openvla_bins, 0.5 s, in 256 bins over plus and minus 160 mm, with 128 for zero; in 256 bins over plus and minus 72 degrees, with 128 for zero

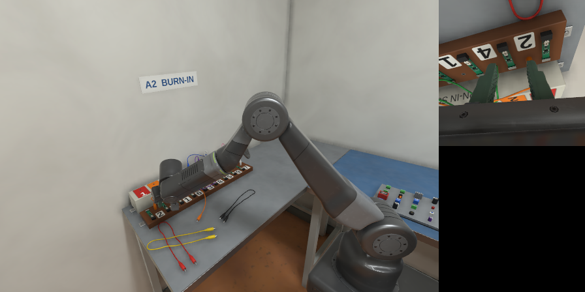R -222 232 818, -28 64 71, -85 18 -49, 37. Base. Camera 1406, -7 -92 -39

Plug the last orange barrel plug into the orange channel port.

170 129 127 85 165 125 86 128 128 128
